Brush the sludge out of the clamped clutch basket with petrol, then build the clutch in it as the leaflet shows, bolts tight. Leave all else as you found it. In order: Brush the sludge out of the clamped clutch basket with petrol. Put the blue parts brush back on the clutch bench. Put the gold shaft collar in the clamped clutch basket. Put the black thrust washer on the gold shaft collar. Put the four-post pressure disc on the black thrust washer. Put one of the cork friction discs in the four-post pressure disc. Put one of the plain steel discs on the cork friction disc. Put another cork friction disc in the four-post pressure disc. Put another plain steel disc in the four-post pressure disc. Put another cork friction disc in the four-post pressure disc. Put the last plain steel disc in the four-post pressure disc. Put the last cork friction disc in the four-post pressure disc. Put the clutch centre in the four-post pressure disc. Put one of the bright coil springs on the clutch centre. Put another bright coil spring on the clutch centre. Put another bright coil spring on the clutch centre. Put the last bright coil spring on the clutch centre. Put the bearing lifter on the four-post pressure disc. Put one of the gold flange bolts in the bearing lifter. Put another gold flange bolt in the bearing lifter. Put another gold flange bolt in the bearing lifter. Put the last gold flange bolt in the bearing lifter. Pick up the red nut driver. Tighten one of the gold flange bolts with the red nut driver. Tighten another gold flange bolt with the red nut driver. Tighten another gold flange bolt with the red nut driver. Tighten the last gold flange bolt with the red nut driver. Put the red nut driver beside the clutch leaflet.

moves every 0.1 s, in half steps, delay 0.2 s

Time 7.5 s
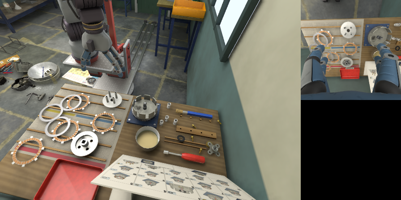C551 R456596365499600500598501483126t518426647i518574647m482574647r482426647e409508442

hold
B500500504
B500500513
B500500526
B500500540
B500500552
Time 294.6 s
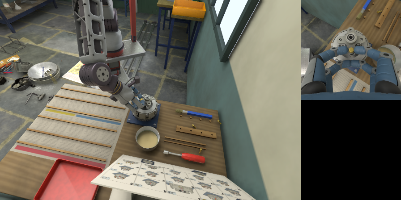C551 R492634354555581520533500406012t519487631i518515631m482506630r482494629e448519408

R499496502500530500500t500512492i500480487m500485490r500515490
Rt500513492m500484490r500516490
R499496498500496500500
R501496498500480500500t500514491i500478486m500483489r500517489
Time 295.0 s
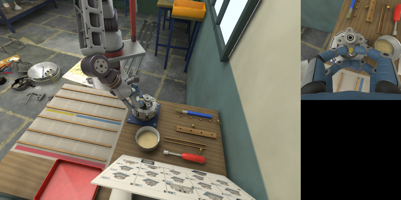C551 R492633354558581506510500400012t518487631i518515632m482506630r482494629e446514414

R501496496500468500500t500515489i500478485m500482487r500518487
R501498496500462500500
R501498496500468500500t500516489i500477484m500481486r500519486
hold
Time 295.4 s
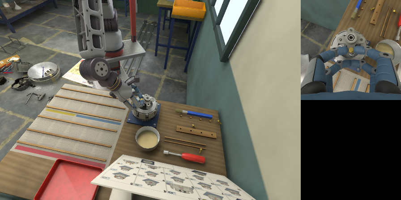C551 R492633354556581516526500404011t518487632i518515632m482506630r482494630e447516412

Rt501517488i500475483m500480485r500520485
Rt501517487i500475482m500479484r500521484
Ri500474481m500478483r500522483
Rt500518486i500473480
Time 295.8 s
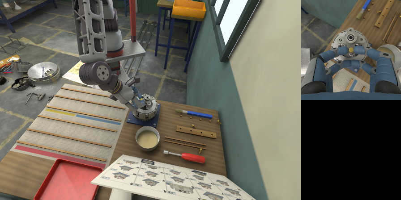C551 R492633354554581521536500407011t518488632i518515632m482505630r482495629e448519409

hold
Rt500519485i500472479m500477482r500522482
R500496500499496498500
R500496500499488498500t500520485i500471478m500476481r500524481
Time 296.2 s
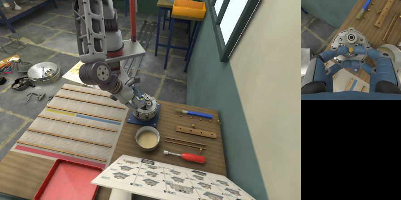C551 R492633354554581521536500407011t518488632i518515632m482505630r482495629e448519409

R501498498500482500500t499520485i500473479m500474479r500525479
R501498498500478500500i500473479r500526479
R502498499500476500500i500472478m500473477r500526478
R502498499500476500500t500519485r500527478
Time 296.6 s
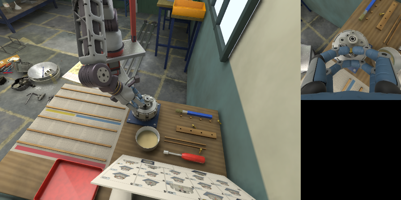C551 R492633353553581525543500410005t519491630i518511630m482505630r482495629e448520407

R502498499500478500500
R502498499498482501500
R501500498498488501500t501520483r500527477
R497500497500494500500t501515488i500476481m500472476
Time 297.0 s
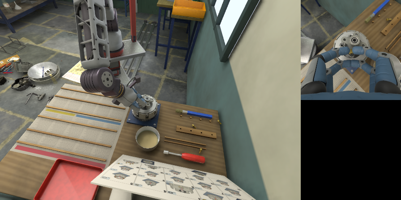C551 R493632353548581535559500419000t518495629i518506628m482505630r482495630e450523404

R497500497t501515489r500528477
Rt500515489i500477482
hold
hold
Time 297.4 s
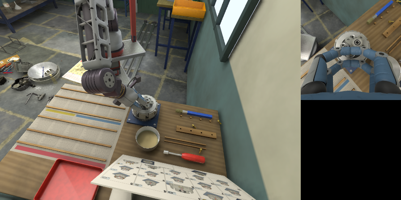C551 R492632353546581536562500422000t519496628i518505628m482505630r482495630e451524404

Ri500476481
hold
R500500500t500512491i500480485m500475480r500524480
R500494500t500503497i500492494m500489491r500510491
R498486499t500492502i500506501m500505499r500494499
R494480495t500488503i500511502m500511500r500488500
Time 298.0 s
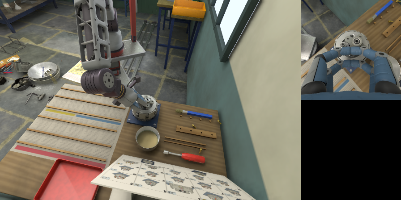C551 R492632353546581536562500422000t519496628i518506628m482505630r482496630e450524404

R492478494i500510503m500510501r500489502
R492480494t500495501
R494484495r500497501
hold
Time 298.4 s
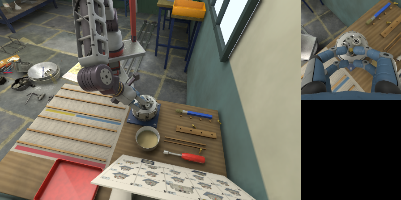C551 R491628352546581536562500422012t519485631i518513629m482513630r482487630e450523405

hold
hold
hold
hold
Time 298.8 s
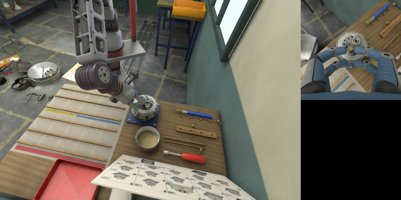C551 R491626352546581536562500422015t519484630i518515630m482516630r482484631e449522405

hold
R517496508497500503500t500498500i500502500m500502500r500498500
R534494515492498509500t500495500i500505500m500505500r500495500
R541494519491498511500t500492500i500508500m500507500r500493500
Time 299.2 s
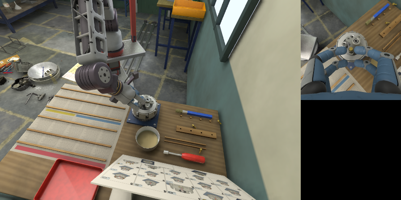C551 R491626352546581536562500422015t519484630i518515631m482516630r482484631e449522405

R541494517491498511500t500494500m500506500r500494500
R541492517489498512500
R541496517491498511500
R529504514495498510500
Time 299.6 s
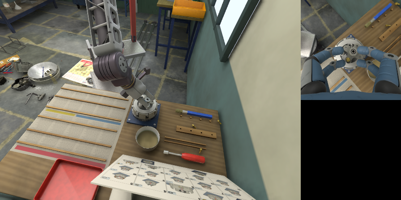C551 R498625355539586532563500422029t519477630i518522631m482522630r482478631e454518410

R519512507495500506500
R509510504497500503500
hold
hold
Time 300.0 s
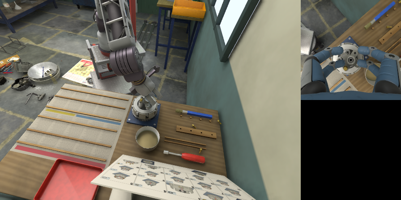C551 R505626358533590527564500423031t519476630i518524631m482523630r482477631e459517414

hold
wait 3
R501506502502500508500
R501512502503500518500
R502516501504500522500
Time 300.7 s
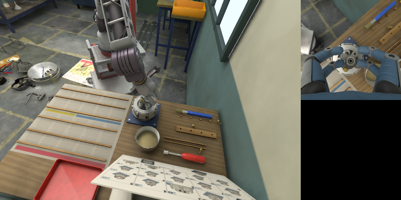C551 R505626358532591527564500423031t519476630i518524631m482523630r482477631e459517414

R502514501504500520500
R502516501
R501518502
hold
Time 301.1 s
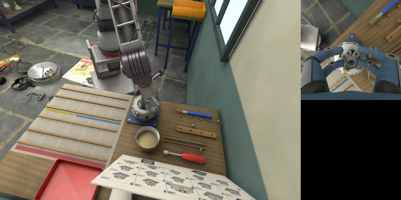C551 R505629358520593530563511423031t519476630i518524631m482523630r482477631e463519413

hold
R500502500m500501501
hold
hold
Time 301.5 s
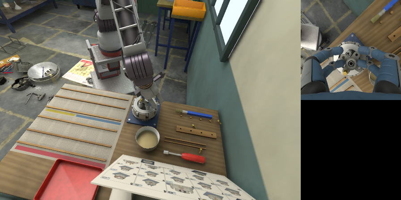C551 R505631358519594530563512423031t519476630i518524631m482523630r482477631e464520412

Rt500502500i500498500m500500501r500502500
Rt500505500i500495500m500496501r500505500
Rr500505500
Rt500504500i500495500m500496501r500505500
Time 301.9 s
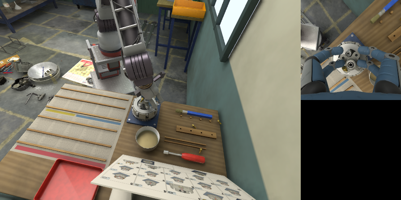C551 R505631358519594529563511423031t519477630i518523631m482523630r482477631e464520412

Ri500495500m500499501r500499500
Rt500502500m500501500
Rt500502500i500498500m500501500r500499499
Rt500500499i500498498m500497499r500506498
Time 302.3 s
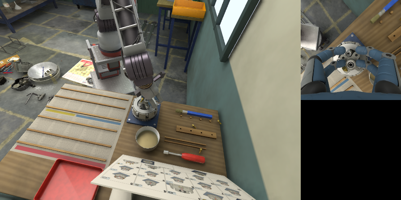C551 R505631358519594529563511423020t519482630i518518631m482519630r482480631e464520412

Rt500502498i500493496m500492497r500511496
Rt500505496i500488493m500487494r500516493
Rt500506496i500489494m500486493r500516492
hold
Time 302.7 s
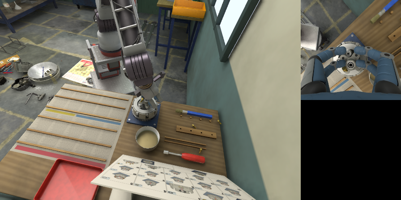C551 R505631358519594529563511423015t519483630i518514629m482519630r482480631e464520412

R500500500t500502499i500498499r500514493
R498498501500500492500t500500501i500500501m500486494
R498494499497500484500t500499501i500502502m500487494r500512494
R498492499496500480500t500496504i500512506m500496501r500503501
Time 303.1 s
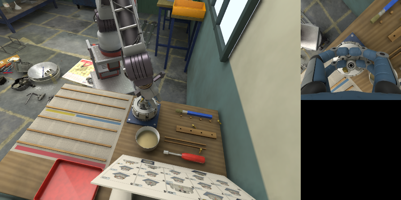C551 R505631358519594529563511423000t519489626i518504624m482519629r482482630e464520412

R496494501496498480500t500496504i500511506m500495501
R495496504499488488500
R496498507499478496500m500493499r500505500
R496500509500470500500m500493498r500506499
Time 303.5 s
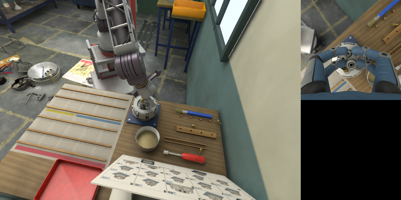C551 R505630358531591528565501424010t519486629i518512629m482519632r482481631e460518413

R495500512500464500500m500493497r500507498
R495502510500462500500m500492497
R493500510500464500500m500492496r500508497
R493502510500468500500m500491496r500509497
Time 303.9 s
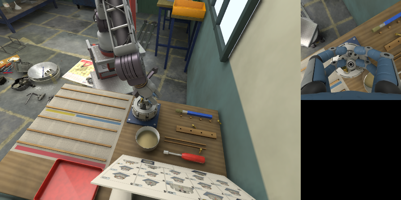C551 R504630360526591533579500439015t519485631i518515630m482519633r482481633e461519412

R494500508500472500500m500491495r500509496
R495502506501478502500r500510496
R497504503500484500500m500490494r500510495
R499504502500492500500
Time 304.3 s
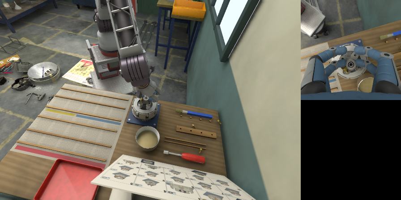C551 R502630363517591539592499460015t519485631i518515630m482518633r482481632e463521411

Rm500489494r500511495
hold
Rm500488494r500511495
Rm500488493
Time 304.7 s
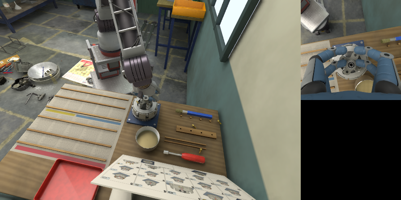C551 R501631363514591540594500467015t519485631i518515630m482519632r482482631e464521410

Rm500487493r500512495
Rt500497500i500503500m500489493r500509495
Rt500494500i500506500m500493494r500506495
Rt500491500i500509500m500497494r500502496
Rm500498495r500501496
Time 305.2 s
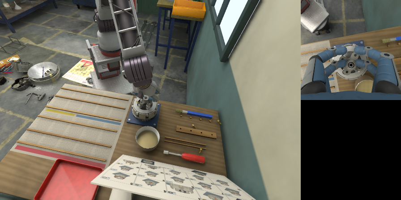C551 R501631363514591540594500467015t519484631i518515630m482518631r482482631e464521410

Rm500499496r500500497
Rm500500498r500499498
Rm500501499r500499499
Rm500502501r500498501
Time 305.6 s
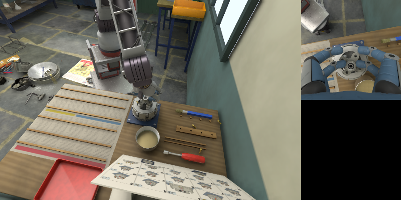C551 R501631363514591540594500467032t519476631i518524630m482519627r482480628e464521410

Rm500503502
Rm500504504r500497503
Rr500497502
hold
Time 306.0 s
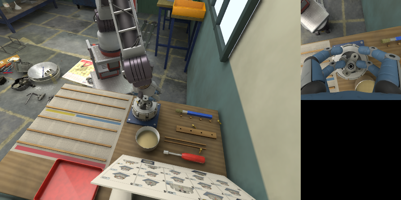C551 R501631363514591540594500467033t519475631i518524630m482521627r482479628e464521410

Rm500501501
hold
Rm500501500
R499500498
R497498497500498500500
R494498493500496500500
R494500493500490500500
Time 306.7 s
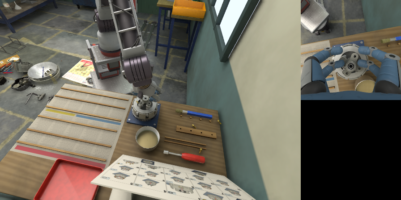C551 R501631363514591540594500467033t519475631i518524630m482524631r482476630e464521410

R496502495500486500500
R497502497500484500500
R498502499500484500500
R499500498500490500500
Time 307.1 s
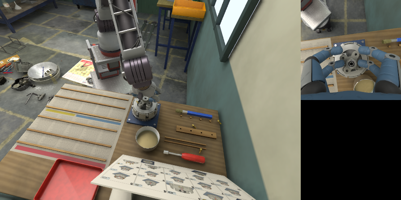C551 R500631362511591541596500473033t519475631i518524630m482524630r482476630e464522409

hold
hold
hold
Rt500504500i500497500m500497500r500503501
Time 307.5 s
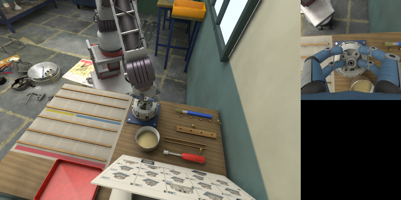C551 R500631361508591542598500481033t519475631i518524630m482524630r482476630e465523409

Rt500506500i500495500m500495500r500504501
Rr500505500
Ri500495500m500495500r500505500
Rt500502500i500495500m500495500r500505500
Rm500501500r500500499
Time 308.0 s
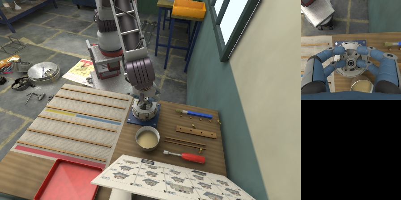C551 R500631362508591542598500481024t519481631i518520630m482521630r482480631e465523409

Rt500503500m500501500r500500499
Rt500499500m500497499r500503499
Rt500501498i500496497m500492497r500508497
Rt500503497i500491495m500488495r500512495
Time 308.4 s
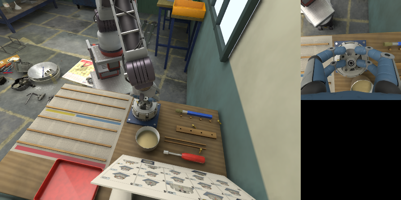C551 R500631361508591542598500481018t519482631i518516630m482521631r482480631e465523409

Rt500506496i500489494m500486493r500514493
Ri500492496
Rt500503499i500496499r500513494
Rt500501500i500499500
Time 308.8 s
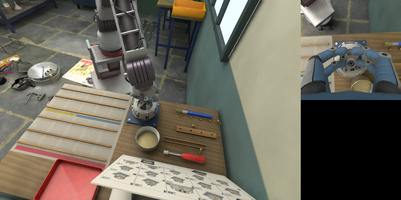C551 R500631362508591542598500481008t519485628i518509626m482519631r482482630e465523409

R500500500500504500500t500500501i500501501m500487494
R500498500500514500500t500496504i500510506m500496501r500503501
R500498500500520500500
R501500498500520500500t500497503m500495500r500504500
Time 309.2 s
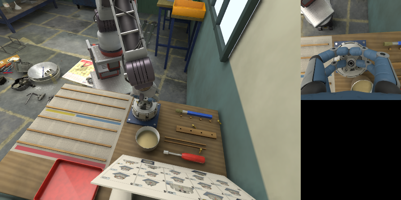C551 R500631362509591541598500478002t519488627i518506625m482519630r482482630e465523409

R501502498500516500500m500494499r500506499
Rm500493498r500506498
Ri500501500m500492497r500507498
hold
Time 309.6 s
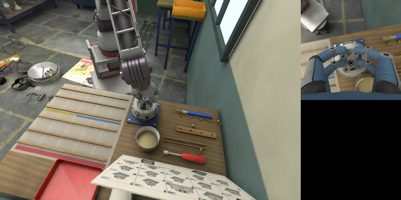C551 R500630361515591540594500466015t519484631i518515631m482519633r482481632e463522409

Rm500491496r500508497
hold
Rm500490496r500509497
Rm500490495r500510496
Rm500489495
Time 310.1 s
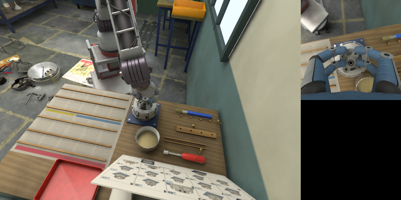C551 R500630361515591540594500466015t519484631i518515631m482519632r482481632e463522409

Rt500496500i500504500m500493495r500506496
Rt500493500i500508500m500497495r500502496
Rt500492500i500509500m500500495r500499496
Ri500506500m500501496r500499497
Rm500501498r500499498
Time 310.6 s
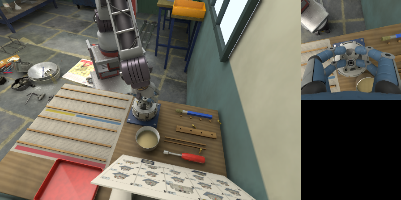C551 R500631361515591540594500466022t519481631i518518631m482519631r482481631e463522409

Rm500502500r500498499
Rm500502501r500498500
Rm500503502r500497501
Rm500503503r500498503
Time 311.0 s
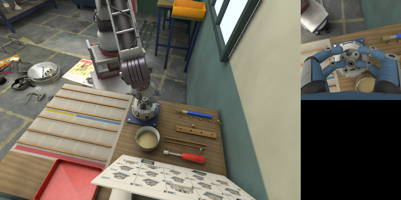C551 R500631361515591540594500466033t519476631i518524631m482521628r482478628e463522409

Rr500498502
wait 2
Rt500505500i500496500m500497500r500503500
Rt500506500i500495500m500495500r500505500
Ri500495500m500495500
Rt500503500i500495500m500495500r500505500
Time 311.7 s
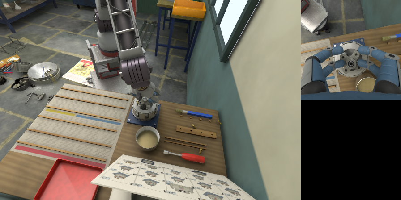C551 R500631361515591540594500466032t519476631i518524631m482524631r482476630e463522409

Ri500495500m500499500r500502500
Rt500502500r500499500
Rt500500499i500499500m500499500r500501500
Ri500497498m500495498r500505498
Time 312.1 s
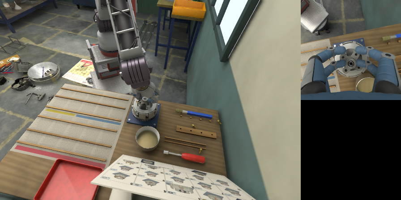C551 R500631361515591540594500466020t519482631i518518631m482520631r482480631e463522409

Rt500502497i500493496m500490496r500510496
Rt500506496i500489493m500486493r500513493
Ri500491495r500513494
hold
Rt500501500i500499500
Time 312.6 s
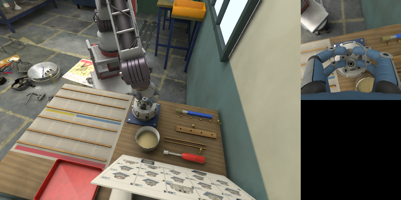C551 R500631361515591540594500466010t519485628i518510627m482519631r482481630e463522409

hold
R501500502t500496504i500510506m500497500r500503501
R501500504r500504501
Rm500496500r500505500
Rm500495499r500506499
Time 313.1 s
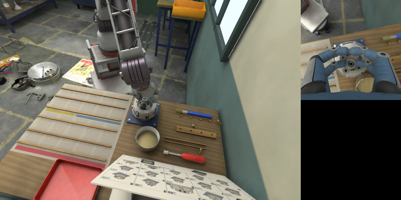C551 R500631361515591540594500466004t519487628i518507626m482518630r482481630e463522409

Rm500494499r500507499
Rm500493498r500507498
Rr500508498
Rm500492497
Rm500491497r500509497
Rt500496500i500505500m500496497r500504497
Rt500493500i500508500m500500497r500500497
Rt500492500i500509500m500502497r500498497
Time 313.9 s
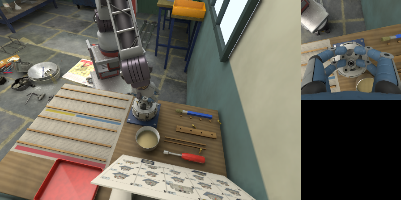C551 R500630362515591540594500466015t519484630i518515630m482519632r482481632e463522410

Rm500502497r500497497
Rm500502498r500497498
Rm500503500r500497500
Rm500503501r500497501
